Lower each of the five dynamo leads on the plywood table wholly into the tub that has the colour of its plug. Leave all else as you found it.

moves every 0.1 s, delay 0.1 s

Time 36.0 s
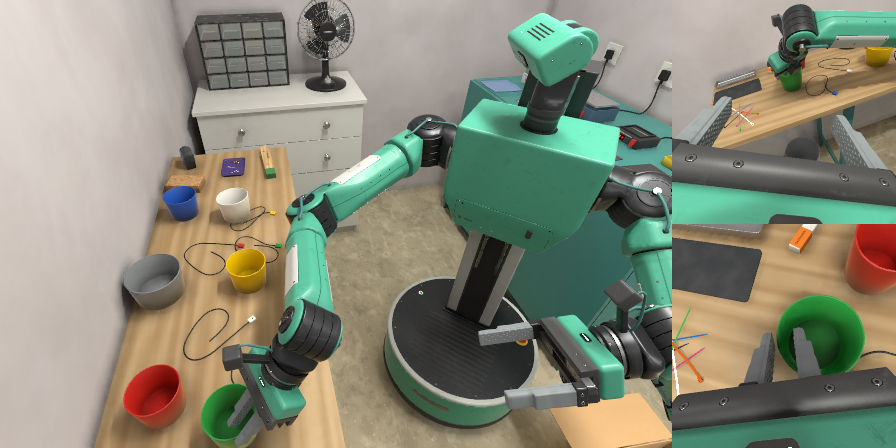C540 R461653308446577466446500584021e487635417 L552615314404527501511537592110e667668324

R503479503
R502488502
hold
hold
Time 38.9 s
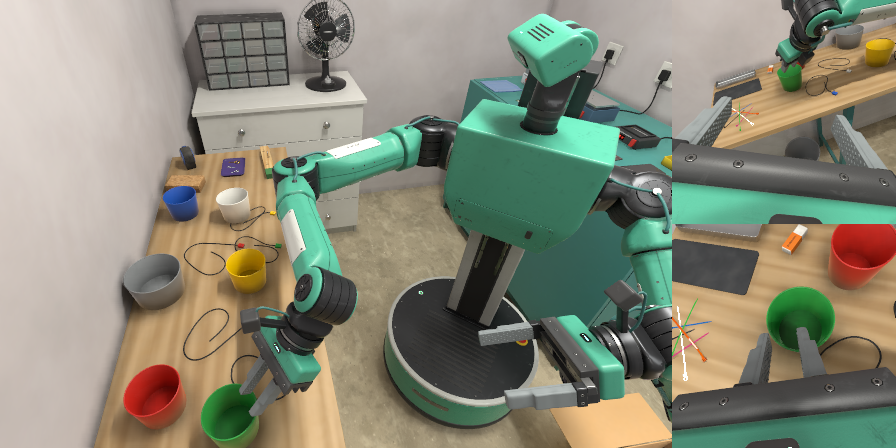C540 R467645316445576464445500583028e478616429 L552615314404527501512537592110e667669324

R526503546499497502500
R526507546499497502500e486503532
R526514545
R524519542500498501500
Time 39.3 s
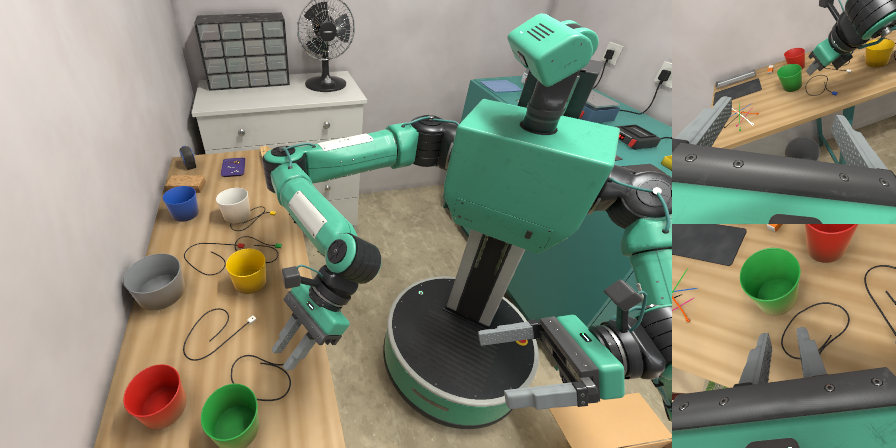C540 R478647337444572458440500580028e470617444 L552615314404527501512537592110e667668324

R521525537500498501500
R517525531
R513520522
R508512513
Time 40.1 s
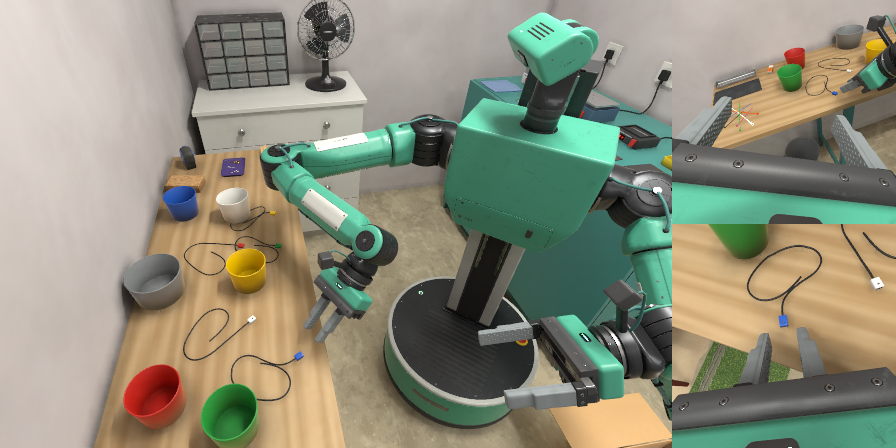C540 R489660356444570456438500579028e467624456 L552615314404527501511537592110e667668324

R496503497
R492508493
R489512491
R487513490e501502497
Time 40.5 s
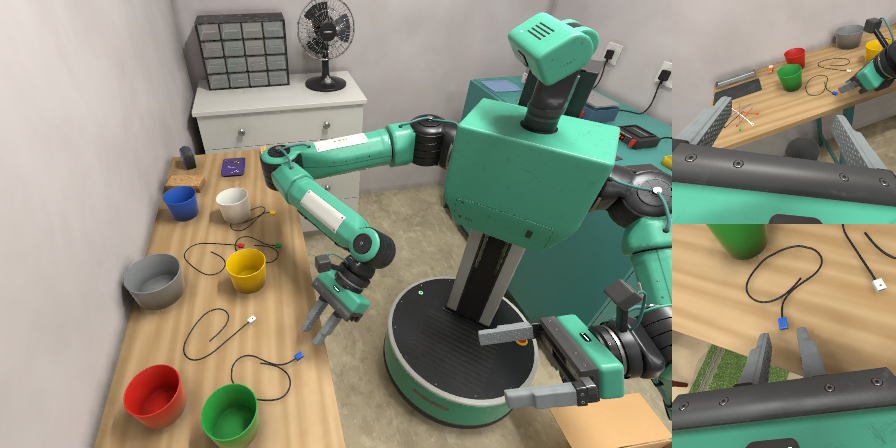C540 R487661354444571457438500579028e467625456 L552615314404527501511537592110e667668324

R488512491e501502497
R490511492
R493509495
R496506497
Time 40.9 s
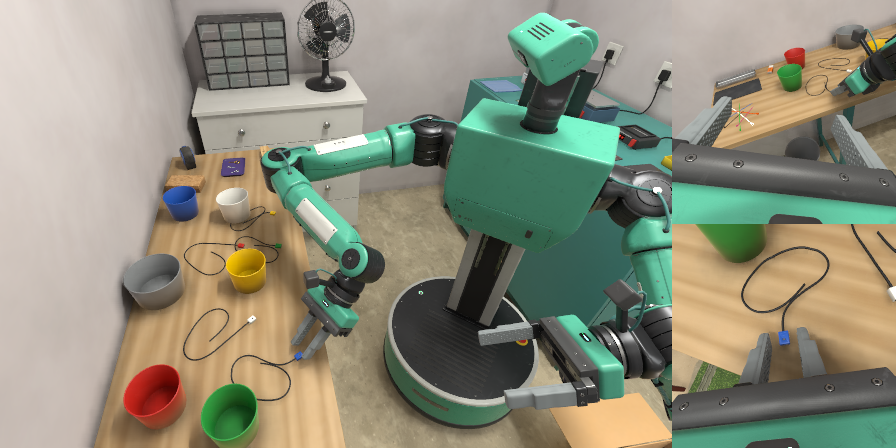C540 R482666350444571457438500579028e467626455 L552615314404527501511537592110e667668324

R499503499
hold
hold
R501499501500500500471
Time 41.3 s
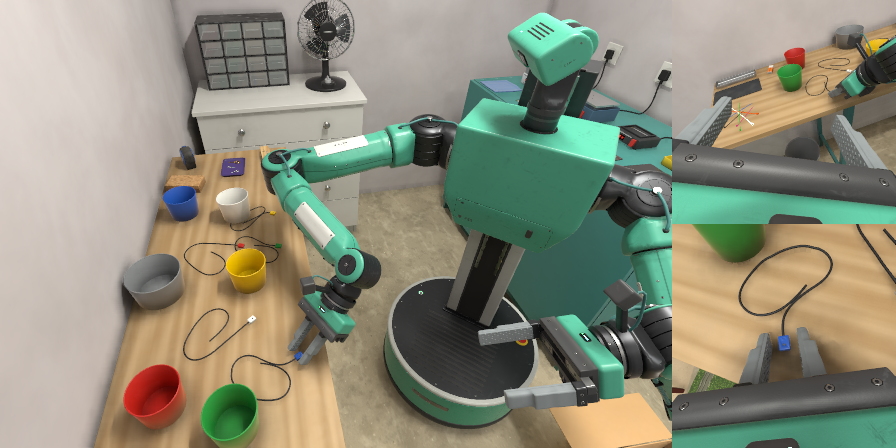C540 R481669349444571456438500579028e467627455 L552615314404527501511537592110e667668324

hold
R500499501
hold
hold
hold
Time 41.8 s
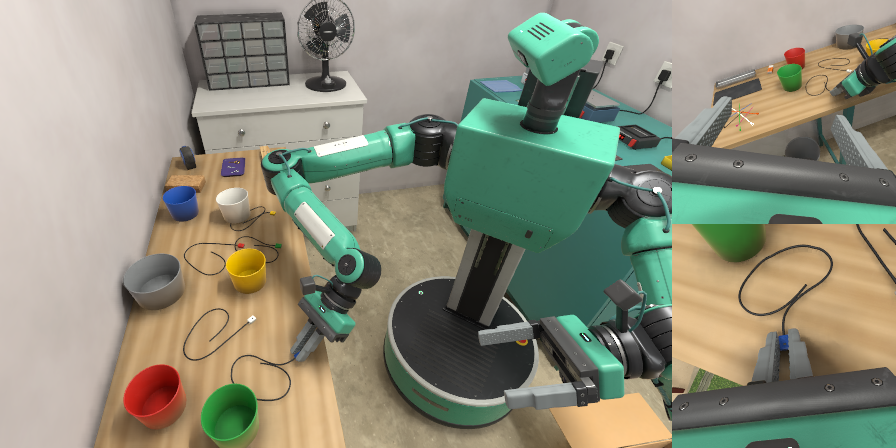C540 R481669349444571456438500579011e467627455 L552615314404527501511537592110e667668324

R498488499
R495475498500499500500
R492462496500498500500
R489455494499496501500
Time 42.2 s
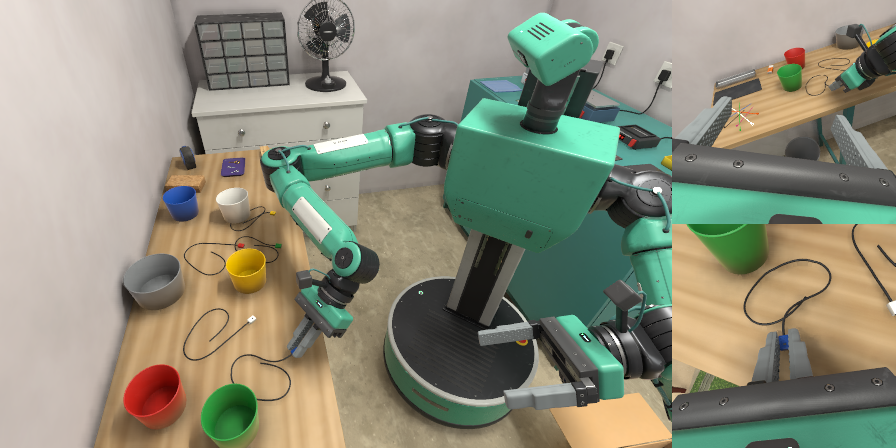C540 R479663348445571456438500578011e467625455 L552615314404527501511537592110e667668324

R486451492499495501500e498478503
R484450491499495501500
R484451491499495501500
R484451491499495501500
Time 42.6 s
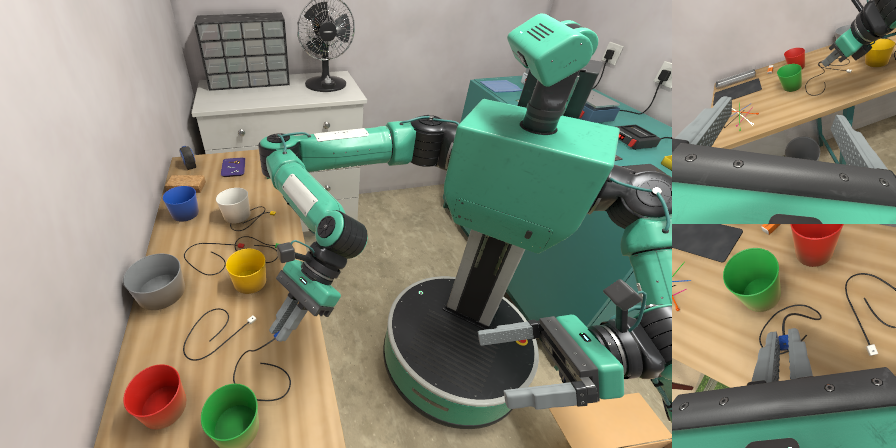C540 R473642345447570452432500574011e466617456 L552615314404527501511537592110e667669324

R483450491499495501500
R484450492498495501500
R486450493498494501500e502481498
R489449494499494502500e503479497
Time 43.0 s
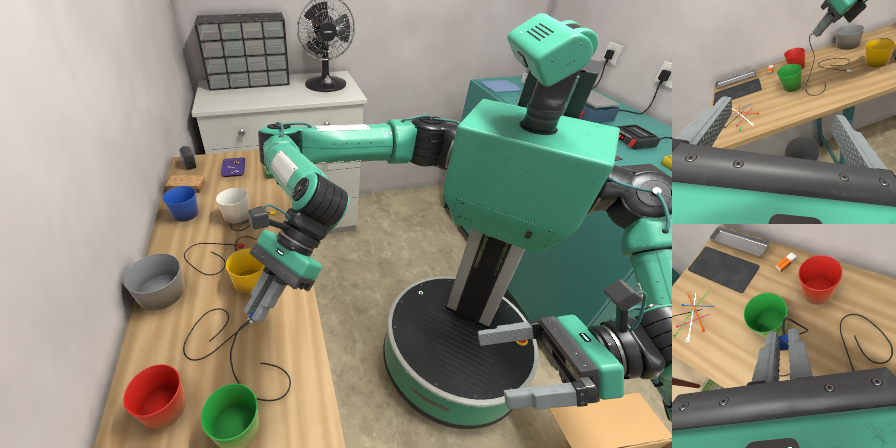C540 R466622341450568446427500568011e467609456 L552615314404527501511537592110e667669324

R492448495499495502500e504480495
R495448496499495501500e505481493
R498450498499494501500e505481494
R500454500498495501500
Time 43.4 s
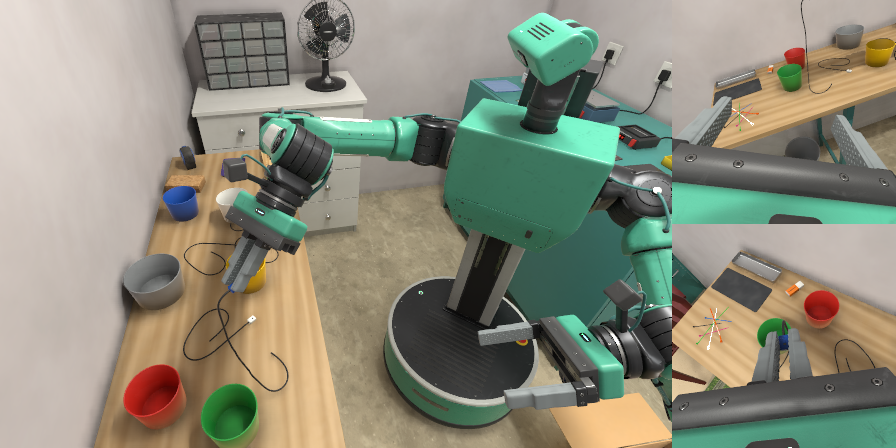C540 R462600339454567442421500562011e468600455 L552615314404527501511537592110e667668324

R501460501498497501500
R501468501499499501500
R501475501499500501500
R501481501499500501500
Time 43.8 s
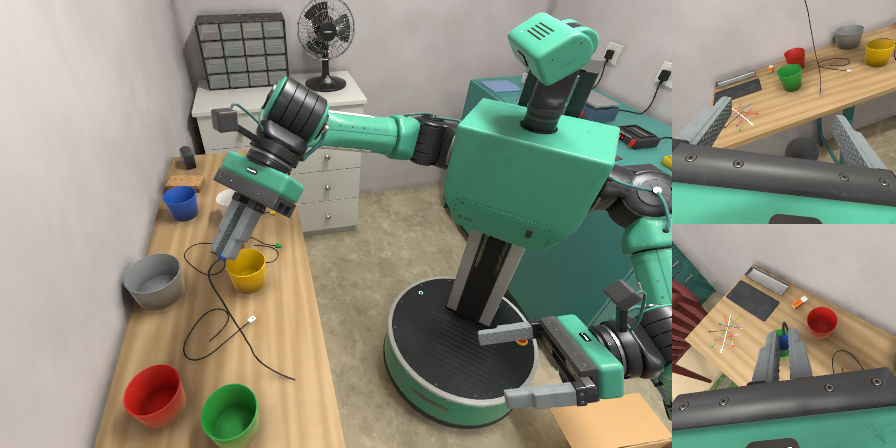C540 R462585339456565438419500558011e470594453 L552615314404527501511537592110e667668324

R501481501499500501500
R501476501
R501464500
R501452501
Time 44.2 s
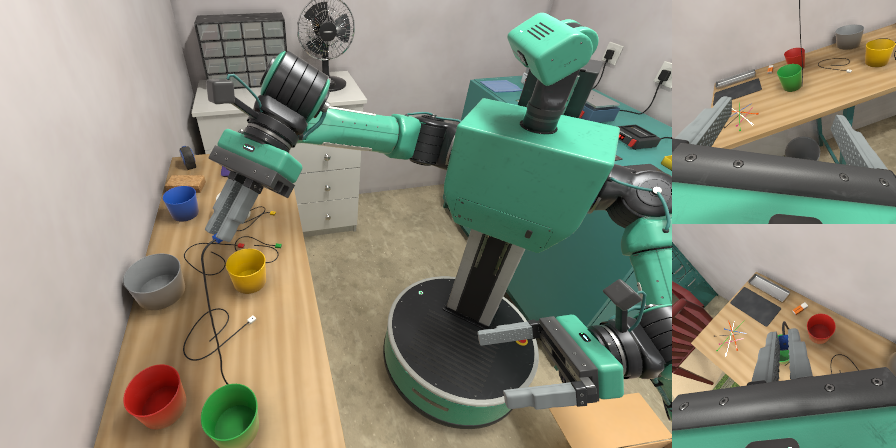C540 R462578339455564438419500558011e472590452 L552615314404527501511537592110e667668324

R502446501
R501448501
R501460501
R501473501
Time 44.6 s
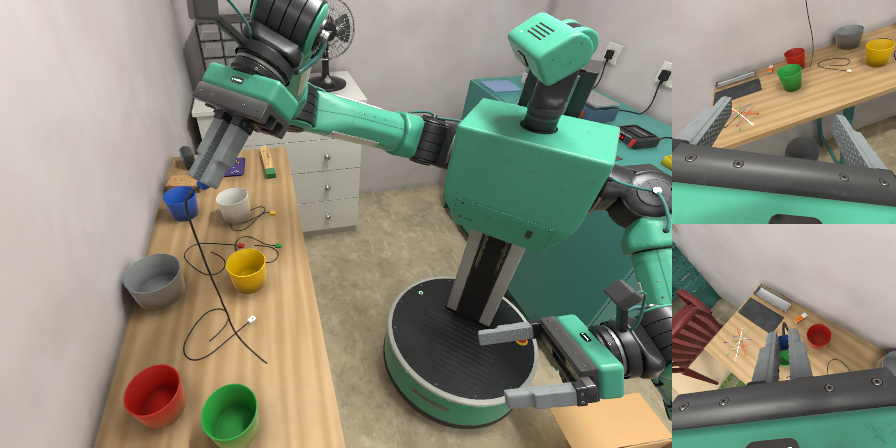C540 R463555339456565438419500558011e478579446 L552615314404527501511537592110e667668324

R500486501
hold
hold
hold
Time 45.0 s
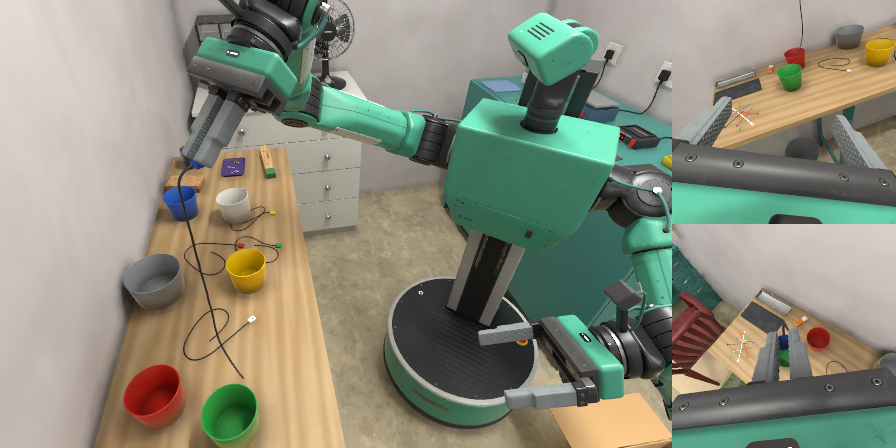C540 R462550339455564438419500558011e481575444 L552615314404527501511537592110e667668324

hold
hold
hold
hold
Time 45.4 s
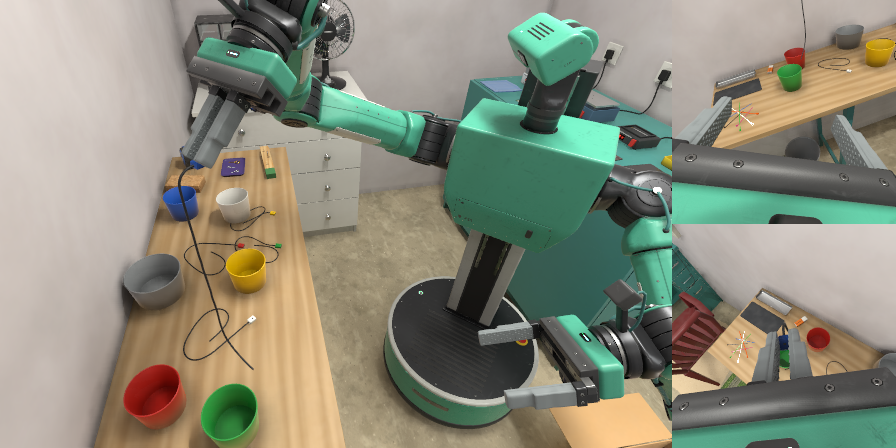C540 R462550339455564438419500558011e481575444 L552615314404527501511537592110e667668324

hold
hold
R499499505501501499500
R497499509503502498500
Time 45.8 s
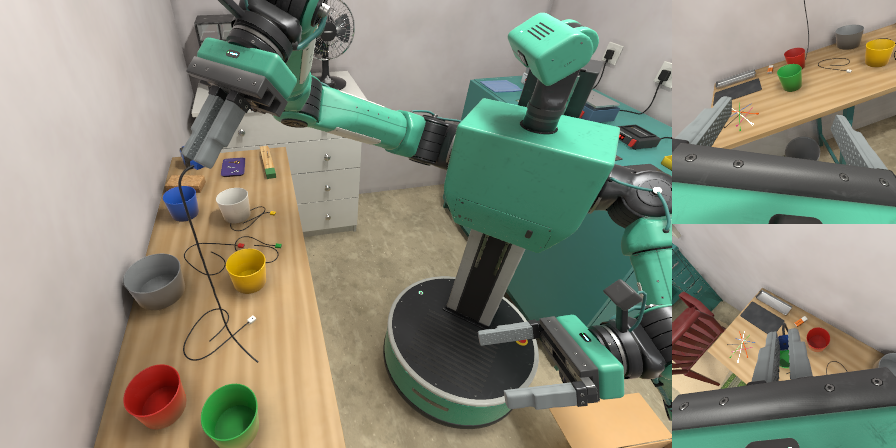C540 R462550339455564438419500558011e481575444 L552615314404527501511537592110e667668324

R494498514504503497500
R492499518504503497500
R489500524503504498500
R487500528502505498500
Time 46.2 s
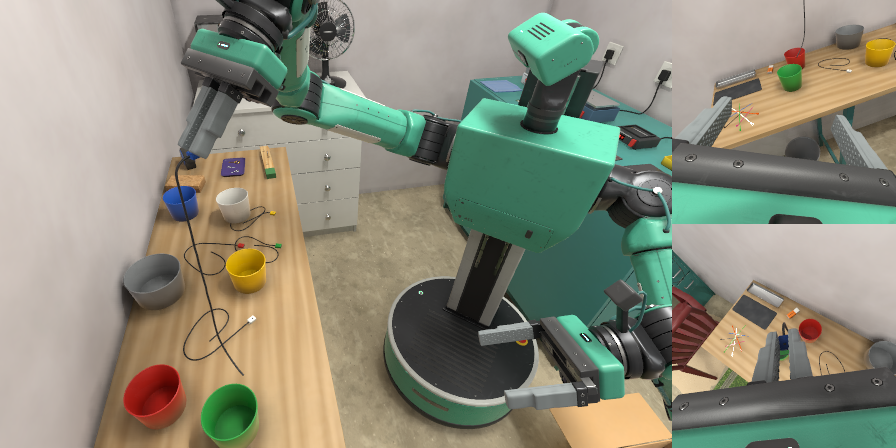C540 R459550345456569443421500562011e481573445 L552615314404527501511537592110e667668324

R485499533501506499500
R483499537501506500500
R481499542500507500500
R479499545500508500500
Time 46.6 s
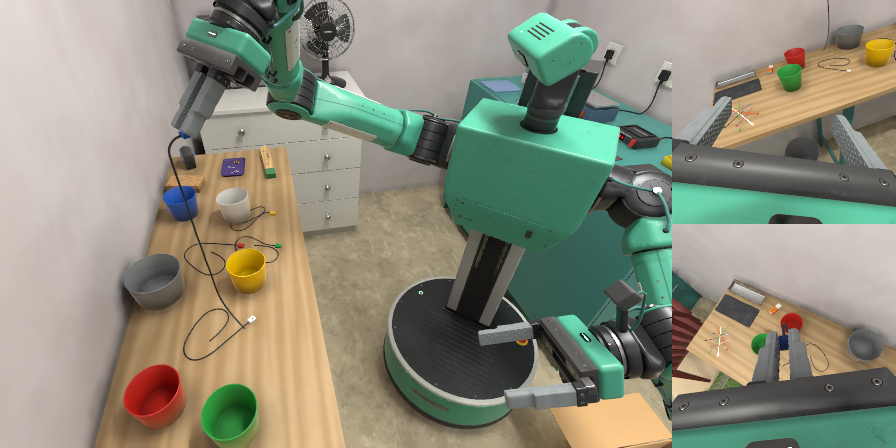C540 R452550359451570448427500568011e477575454 L552615314404527501512537592110e667668324

R478499547500509500500
R478499547500509500500e493504531
R478499547500509499500
R478499547501508500500
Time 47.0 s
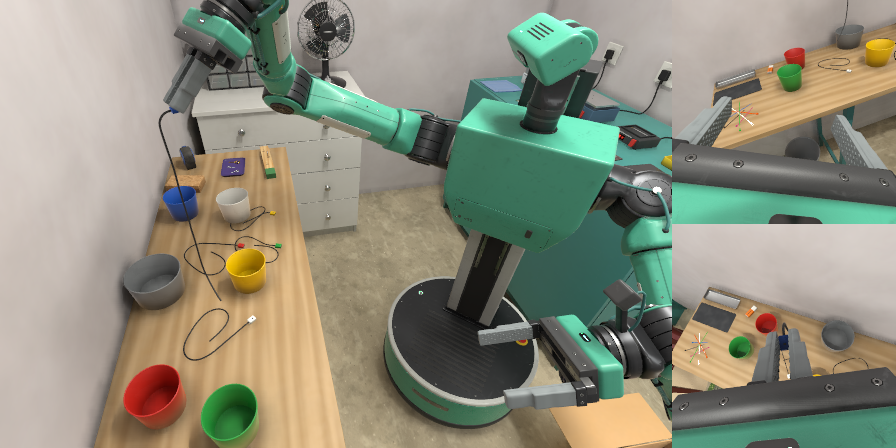C540 R442550379445570454436500577011e473577468 L552615314404527501512537592110e667668324

R478499546501508500500
R478499546500508500500
R478499547500509500500
R478499547500509500500
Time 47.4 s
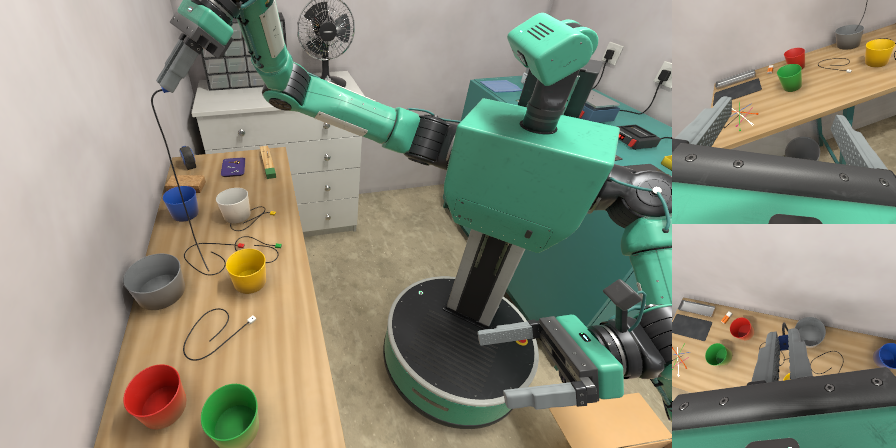C540 R432551398441571461446500584011e471580480 L552615314404527501512537592110e667668324

R479499545500509500500
R479498546500509500500
R478499546500508500500
R478499546501508500500
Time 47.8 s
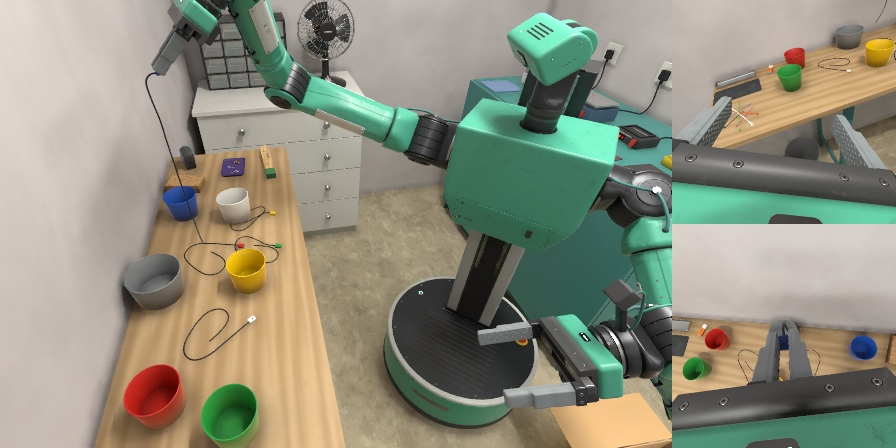C540 R422551418436571469457501590011e470584490 L552615314404527501512537592110e667668324

R478499547501509501500
R479498546500509501500
R478499546500509500500
R479499546500508500500e503503518
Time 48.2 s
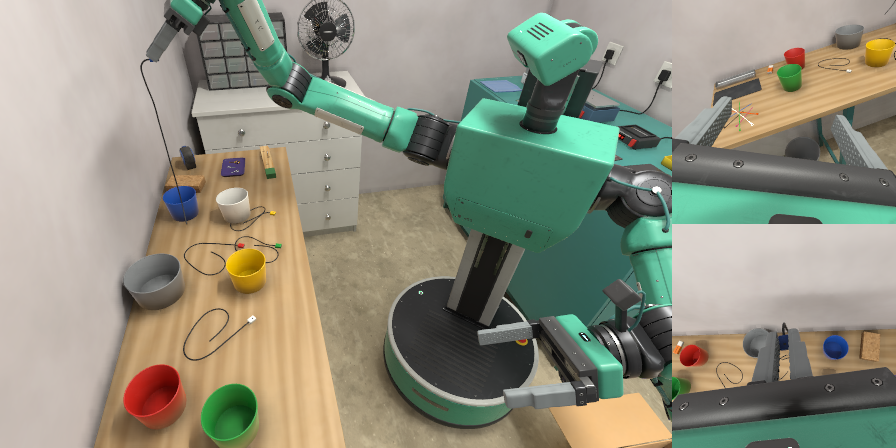C540 R412551438433571478469500595011e470587499 L552615314404527501512537592110e667668324

R479498546500508500500
R479498546500508501500
R480499542500508501500
R482499538501508501500 L501500500
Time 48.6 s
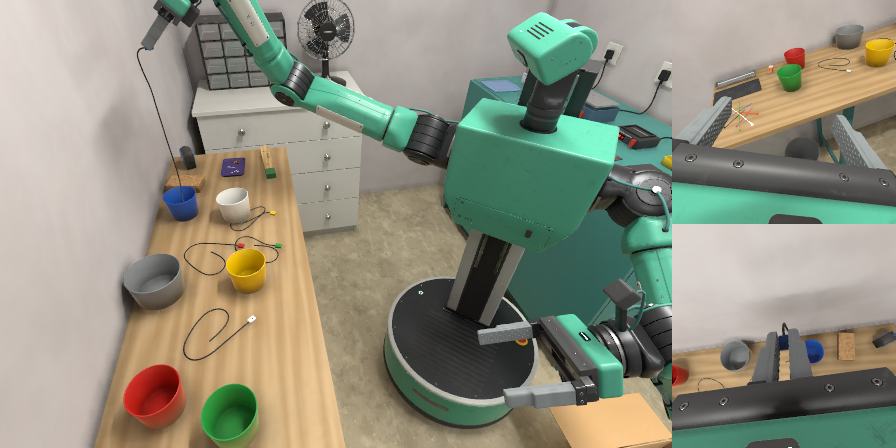C540 R402551457431571485480500598011e472589506 L552615315404527501511537592110e667668324

R485498533501507500500
R487498528500506500500
R490498524500504501500
R492500519500503500500
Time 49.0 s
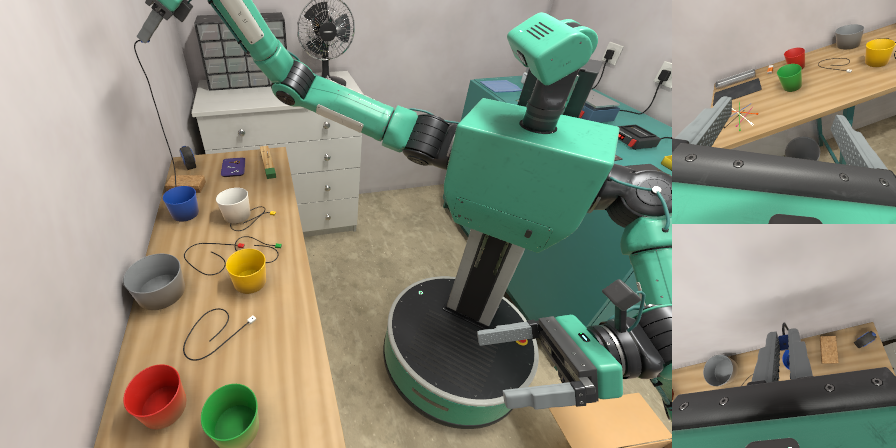C540 R396551469430571492488500599011e472589509 L552615314404527501511537592110e667668324

R493508510500503498500
R495519501501503497500
R495532496501501496500
R495540494500500495500
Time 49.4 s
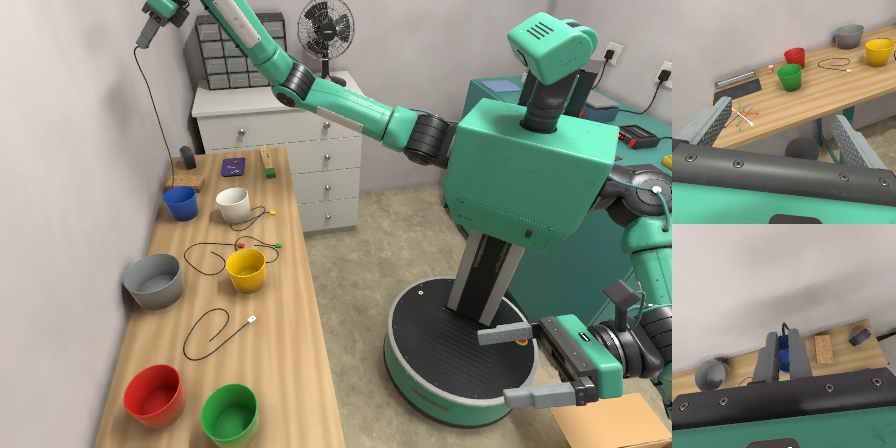C540 R392555474431573495493500600011e472591510 L552615314404527501511537592110e667668324

R491538489500500495500
R488531484500500495500
R496529483500500494500
R506531487500500495500
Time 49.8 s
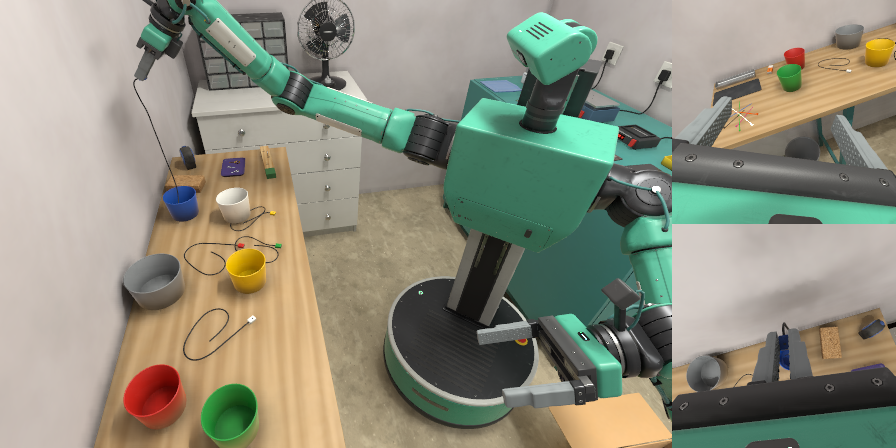C540 R388571469437578496493500600011e471597511 L552615315404527501512537592110e667668324

R510533488500499495500
R508534486500499494500
R501534483500500494500e500505501
R495536484500500494500
